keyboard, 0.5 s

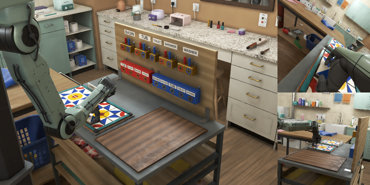R -283 864 1419, -5 100 -2, -67 -2 74, 26, tips 23 25 129, 22 86 131, 8 54 76, -14 51 67. Base. Camera 893, -2 45 89, 100 4 0

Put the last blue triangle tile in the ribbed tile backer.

> f1 w1 x16
